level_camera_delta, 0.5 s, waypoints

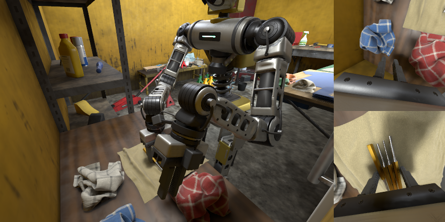R -40 432 459, 4 100 -6, 84 0 54, 59. L -4 313 225, -30 90 -32, 77 42 47, 20. Base. Camera 1269, -1 46 89, 100 2 0

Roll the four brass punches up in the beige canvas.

R493474504496500505512 L484512521508500496500
